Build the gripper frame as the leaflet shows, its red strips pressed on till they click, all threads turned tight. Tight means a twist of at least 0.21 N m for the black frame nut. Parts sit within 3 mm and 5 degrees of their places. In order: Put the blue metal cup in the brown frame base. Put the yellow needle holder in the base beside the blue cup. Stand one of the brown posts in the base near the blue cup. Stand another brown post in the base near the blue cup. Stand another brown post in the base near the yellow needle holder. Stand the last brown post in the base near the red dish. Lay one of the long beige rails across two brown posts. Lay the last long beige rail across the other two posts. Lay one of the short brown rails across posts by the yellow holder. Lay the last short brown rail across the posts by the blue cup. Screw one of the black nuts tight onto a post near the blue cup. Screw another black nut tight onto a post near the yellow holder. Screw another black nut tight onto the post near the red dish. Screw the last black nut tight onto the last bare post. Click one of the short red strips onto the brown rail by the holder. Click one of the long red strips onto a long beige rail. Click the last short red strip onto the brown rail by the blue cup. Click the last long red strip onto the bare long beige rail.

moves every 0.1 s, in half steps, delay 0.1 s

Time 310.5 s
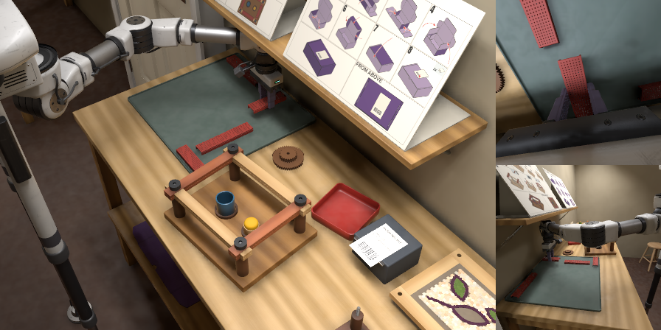C545 R500794607500600500446500584034e409734614

hold
hold
R487502498e490510506
R470504493500498500500
R439512486
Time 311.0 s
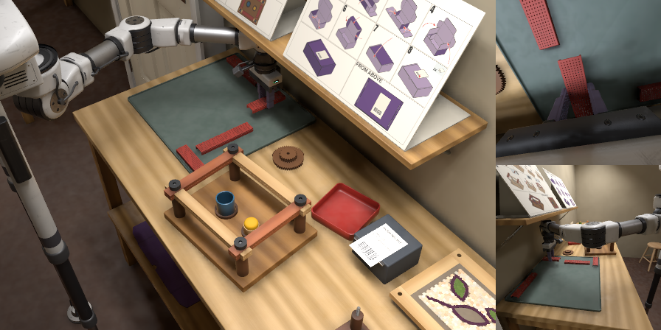C545 R498794607501600500446500584034e408735614

R416518475498498501500
R400516464498496501500
R396508454498496501500
R400494442498496501500
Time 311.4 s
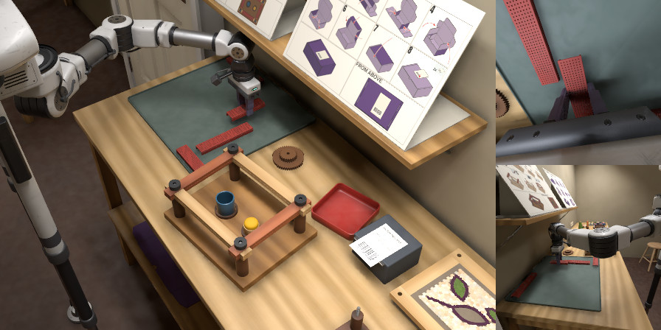C545 R480797602501600501444500583034e394737621

R410480431498496501500e435506517
R427464421498496501500
R447450411498494501500
R469440404
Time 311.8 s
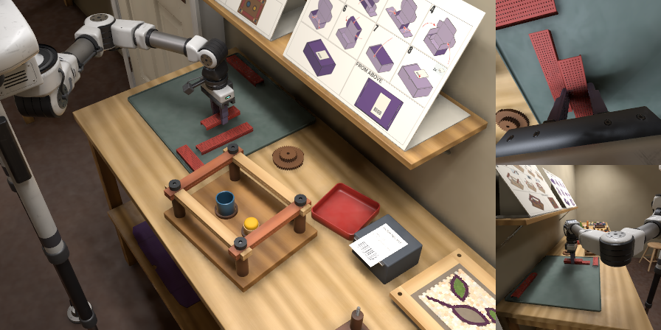C545 R463792587501600500442501581034e380738625

R488436401501496502500
R505436402501496502500
R518436404500496500500
R527438403498496501500
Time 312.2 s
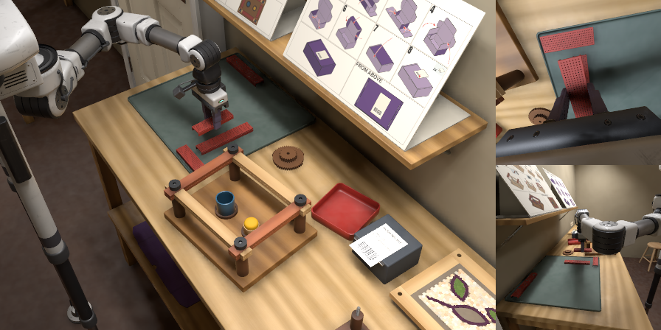C545 R461779567501600501439500579034e388731624

R532442404
R540448405500498500500
R544450404500496500500e591470446
R547456402e592474436
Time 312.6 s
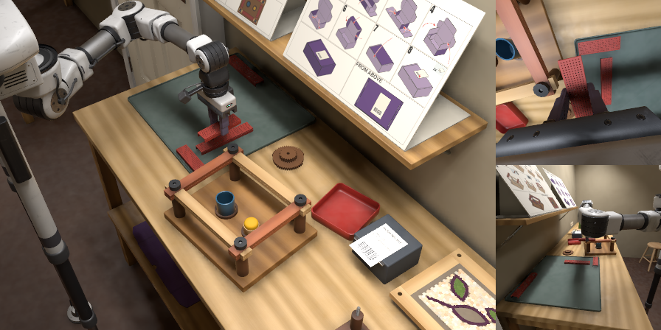C545 R468767547500600501437500578034e407724616

R547462402500498500500e581454433
R549466401499496498500e574440426
R551470400e569452422
R551480397499498498500
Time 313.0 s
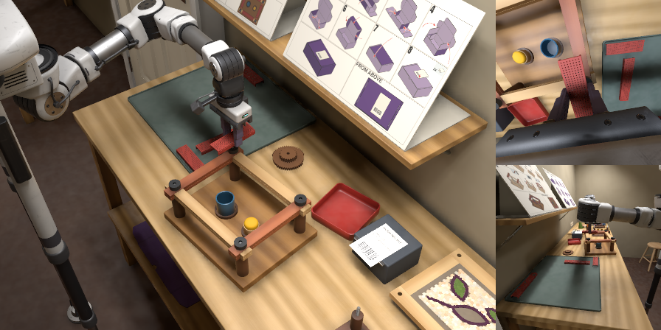C545 R478759526500600500435500576034e424714601

R551488397500498500500
R550496396500496500500
R549502394
R545510394501498497500
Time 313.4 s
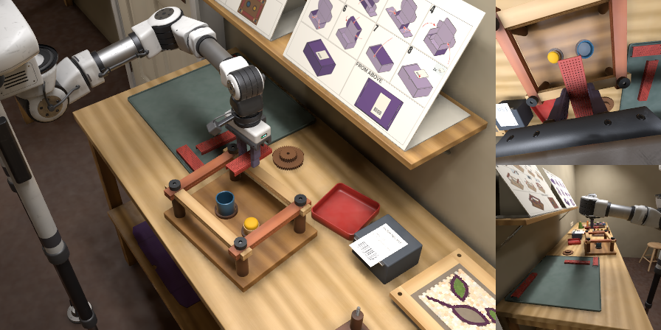C545 R488757503499600500434499575034e438710582

R543520395501498497500
R539532396499498498500
R532540400499498498500
R522542418
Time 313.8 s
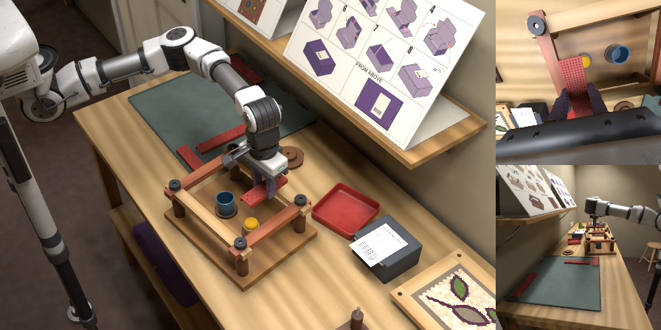C545 R496762481500600500432500574034e447711560

R512542440
R507538470
R503534489
R502520499
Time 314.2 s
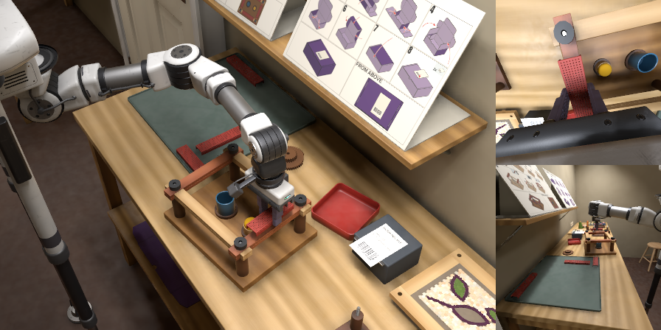C545 R499770470501600500432500574034e450716547

hold
hold
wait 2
R498506504491498494500
R497510507485498488500
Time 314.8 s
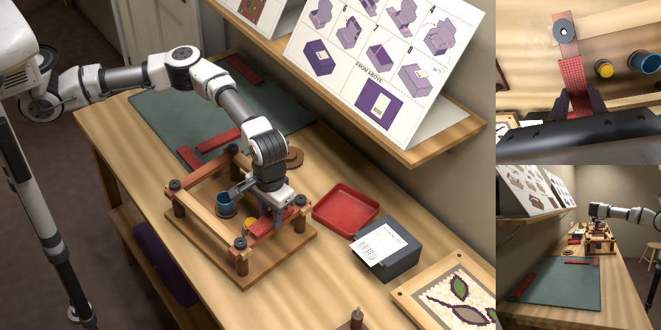C545 R499771470501600500432500574034e450717547

R498512504484500486500
R497510499488500491500
R499508498492500495500
R502504499
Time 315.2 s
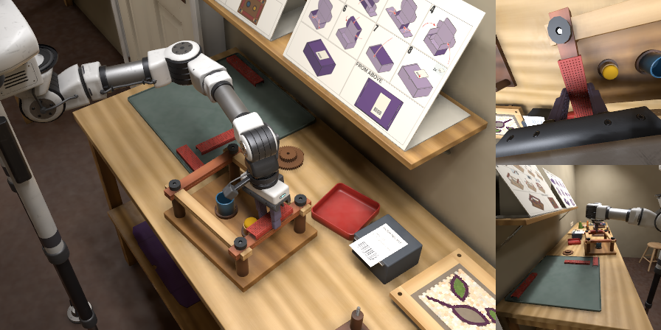C545 R498774471509599490432513572034e449719556

R503502498
R504502495
R504504495509500506500
R502504496515500512500
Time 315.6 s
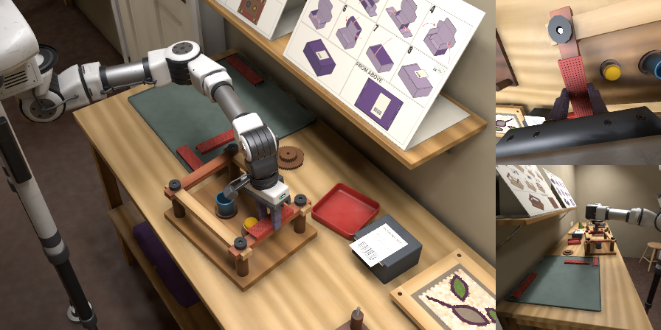C545 R499774471509599489432514572034e449720556

R502508499515500512500
R502512499509498511500
R500524500504498507500
R500534500
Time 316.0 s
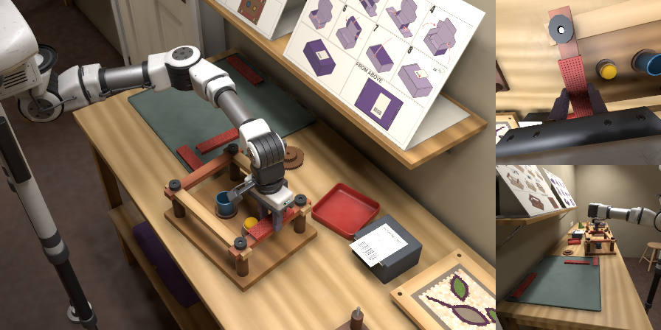C545 R499774470502600499432502574034e450718549

R500544500
R500540500
R500542500
hold
